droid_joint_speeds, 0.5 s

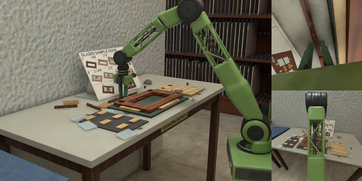R joints 10 28 103 0 50 -73, 790 -128 -9, 0 0 -100, -89 45 0, 25. Torso joints 359. Base. Camera 364 1616 497, 19 -95 -25, -98 -20 0

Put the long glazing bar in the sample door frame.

[0.00, 0.01, 0.01, 0.01, -0.02, 0.00, 0.92, 0.000, 0.000, 0.000, 0.000]
